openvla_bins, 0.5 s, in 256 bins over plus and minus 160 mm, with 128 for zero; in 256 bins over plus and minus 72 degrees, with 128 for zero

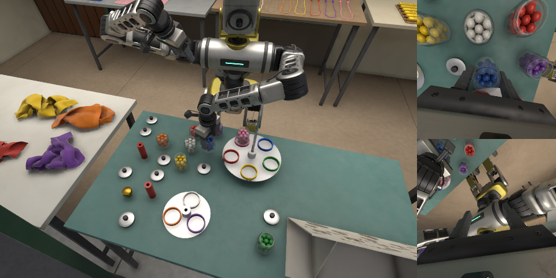R -89 -300 822, 34 28 90, -75 -50 44, 68. L 0 12 984, 2 65 76, 58 -63 52, 55. Base. Camera 832, -2 -65 -76

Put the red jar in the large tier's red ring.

133 165 162 125 124 126 177 162 67 74 128 128 128 114 128 128 128
